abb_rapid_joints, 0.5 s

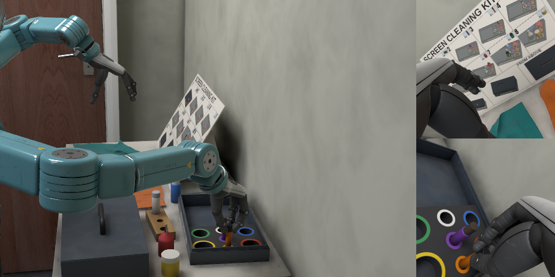R joints 106 66 -99 91 84 -45 9, 614 -361 75, 4 0 -100, 94 33 3, 3, tips 16 36 123, 21 53 125, 4 55 125. L joints 131 54 -95 123 79 -83 71, 504 200 231, 0 0 -100, -100 0 0, 96, tips 15 12 123, 21 -106 124, 4 -106 125. Torso joints 198. Base. Camera 113 -1360 665, 39 86 -33, 92 -40 3
T_ROB_R: MoveAbsJ [105.9,65.6,-99.0,91.4,84.4,-45.0,8.9], vmax, fine, tool0;
T_ROB_R: g_MoveTo 2.9;
T_ROB_R: Set_thumb [15.5,36.1,123.4];
T_ROB_R: Set_index [21.1,52.9,124.6];
T_ROB_R: Set_middle [3.8,55.3,124.9];
T_ROB_L: MoveAbsJ [130.9,53.5,-94.8,123.3,78.6,-82.9,70.8], vmax, fine, tool0;
T_ROB_L: g_MoveTo 96.0;
T_ROB_L: Set_thumb [15.2,12.0,123.1];
T_ROB_L: Set_index [21.2,-105.7,124.2];
T_ROB_L: Set_middle [4.1,-106.2,125.3];
Set_torso [198.4];
Set_base [0.0,0.0,0.0];

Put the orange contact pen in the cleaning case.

T_ROB_R: MoveAbsJ [105.9,65.7,-99.0,91.5,84.5,-45.0,8.8], vmax, fine, tool0;
T_ROB_R: g_MoveTo 7.7;
T_ROB_R: Set_thumb [15.6,33.4,124.0];
T_ROB_R: Set_index [21.3,55.8,124.7];
T_ROB_R: Set_middle [3.6,58.2,125.2];
